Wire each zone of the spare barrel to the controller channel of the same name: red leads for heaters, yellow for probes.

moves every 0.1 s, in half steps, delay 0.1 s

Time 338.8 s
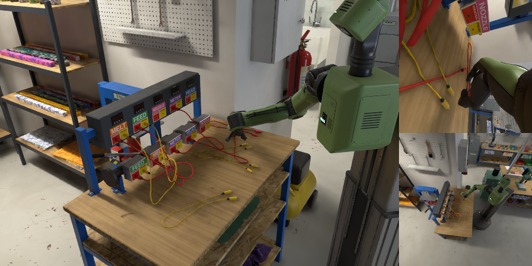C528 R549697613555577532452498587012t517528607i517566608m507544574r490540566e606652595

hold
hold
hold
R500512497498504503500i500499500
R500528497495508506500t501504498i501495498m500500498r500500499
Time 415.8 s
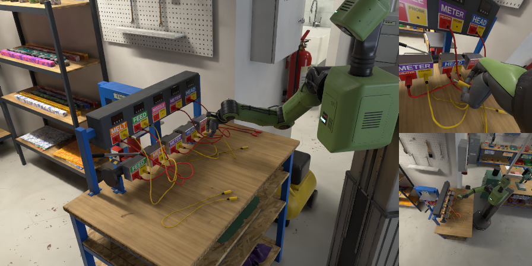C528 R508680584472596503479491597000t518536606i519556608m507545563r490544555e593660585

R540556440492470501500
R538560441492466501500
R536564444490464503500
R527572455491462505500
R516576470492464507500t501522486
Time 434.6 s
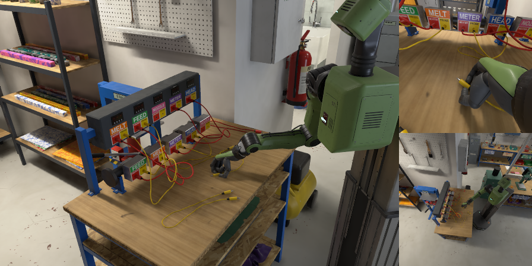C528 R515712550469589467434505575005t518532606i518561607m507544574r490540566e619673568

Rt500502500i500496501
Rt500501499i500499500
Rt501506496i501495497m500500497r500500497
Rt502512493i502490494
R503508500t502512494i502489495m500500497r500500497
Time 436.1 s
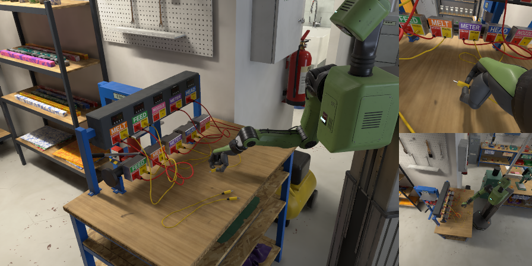C528 R513704548469590468436505577000t518535606i518557607m507544563r490541557e614674567

hold
Rr500501499
R494486508502502501500t501509496i502492495r500501500
R484460520505506504500t501510495i502491494
R473438537509512505500t501512495i502489494
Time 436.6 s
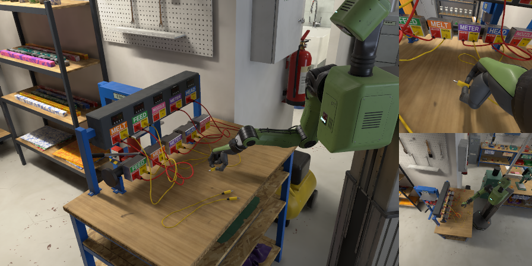C528 R512702549468590469437504578000t518536606i519557607m507545563r490543556e613674567

R467426553512516504500
R465422561513522503500
R465422567510528503500
R467422568508530503500
R470424571508532503500i503488493
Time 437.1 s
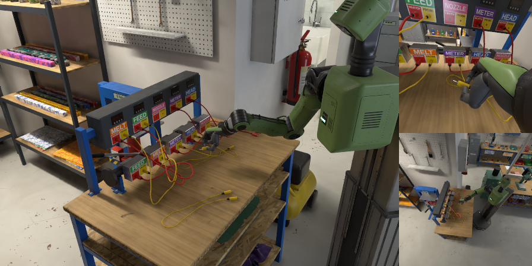C528 R503682564461591484453495588000t518536606i518557608m507545563r490543556e600668577

R472424575506536505500
R474424576503538505500
R477424576502538507500i501488492
R479426575501540508500
R481432579498542509500
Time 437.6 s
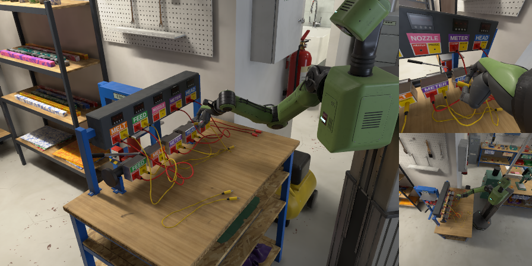C528 R496663583454589501485491598000t518536606i520557608m507545563r490543556e584658583

R480438584494544508500
R479454585491546505500
R479472582486544502500
R478496574481542498500t503512494i502487492
R476518563477540494500t503514492i502485490
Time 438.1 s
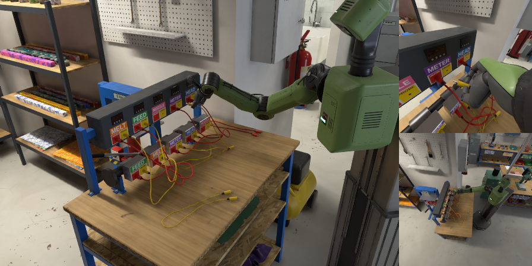C528 R490651603453588512521498598000t518536606i520557608m507545563r490543556e570647586

R480532545475534493500t504517490i504483488
R483536525477526490500t503519488i504481486
R489528511483516492500t503521486i505480484
R496514502t504523484i506478482
Rt503522486i505479483r500500499
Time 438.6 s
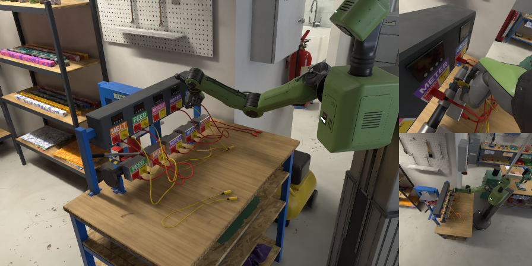C528 R485658613462592505547515587000t519536606i519557608m507545563r490543556e558641581

Rt502518490i504482487m500500499r500501499
R500498500t501513494i503486491m500501498r500501498
Rt501510496i502489493
Rm499500500r499500500
Rm500499501r500500501
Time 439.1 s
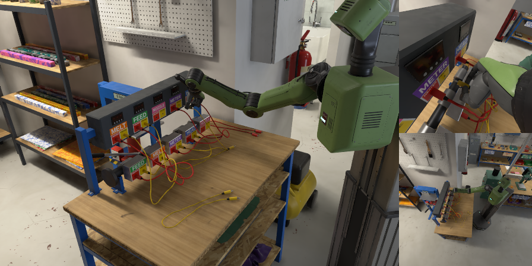C528 R485658613462592505548515587000t519536606i518557608m507546561r490544554e558642581

R495500503494502498500
R485500509487506495500
R479498511481508492500
R480498510481508492500
R487500507485506493500
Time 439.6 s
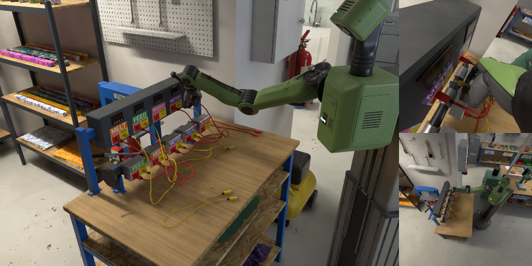C528 R482658615466594497552521583000t519536606i519557608m507545562r490544555e553637579

hold
hold
hold
hold
R500498500500500500500
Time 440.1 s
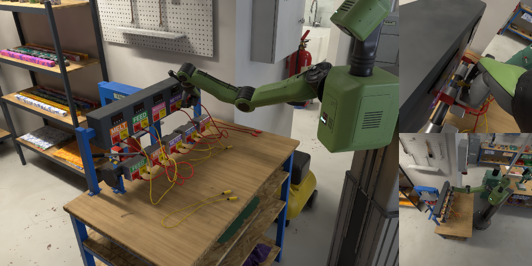C528 R481658615468595493554524581000t519536606i519557608m507545562r490544555e549633578

R499496502
hold
R497498500
R496500502499498502500i502488492r500499500
R492500504
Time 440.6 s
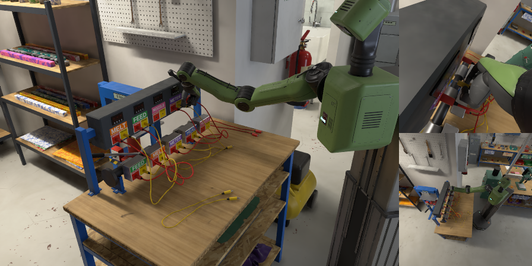C528 R480658616468594493554525581000t519536606i519557608m507545562r490544555e549632578

R489500507498500503500
R488498506i497488491
R488498506496500502500
R487500507496500502500t505512493i497487490
Rt507515492i500485489
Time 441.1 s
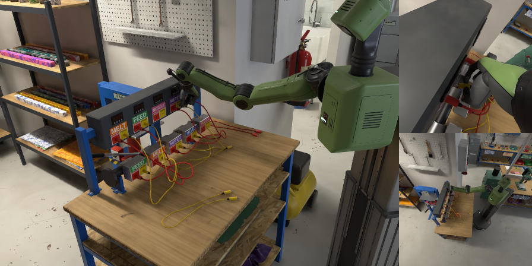C528 R478658617467594490553528580000t514536607i521556608m507545562r490543555e547630577

Rt509517490i502483487
Rt510519489i503481485
Rt511522487i505480484
Rt512524485i506478482
hold
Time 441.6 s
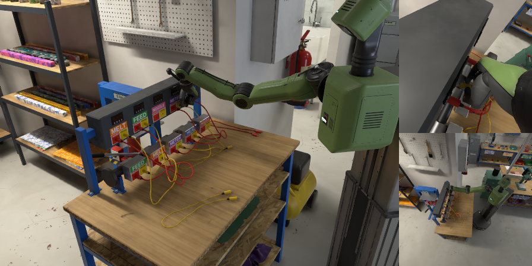C528 R478657617466593489553528580000t512537605i519556608m507545562r490543555e546629577

hold
R500502500501500498500
R505502497504500498500
R511502496
R512500497502502497500
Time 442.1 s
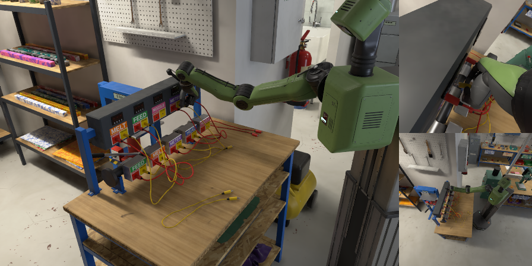C528 R478658616466594491553527581000t515537605i519556608m507545562r490543555e547630577

R512500497
R511500496501500498500t506523486i506479482
R508500496501500498500t503519490i505481485
R507500495501500498500t502514493i504485488m500501499r500501499
R505500497t500510496i503488492
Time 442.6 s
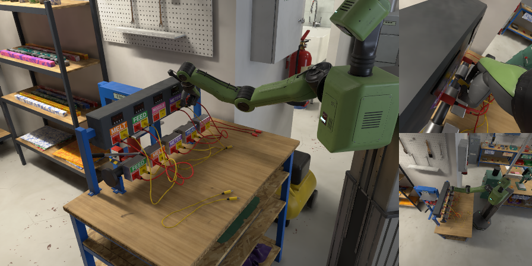C528 R480658616468594493554525581000t522537606i519556607m507545562r490543555e549632578

Rt499509496i502489492
Rt499510496m500500501
hold
Rt501511495i497487490r500499501
hold
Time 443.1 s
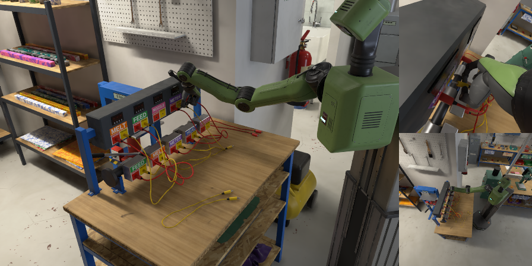C528 R481658615468595493554524581000t519535607i526555607m507546562r490544554e549633578

hold
Rt503512495i500488492
hold
Rt502512494i501489492
hold
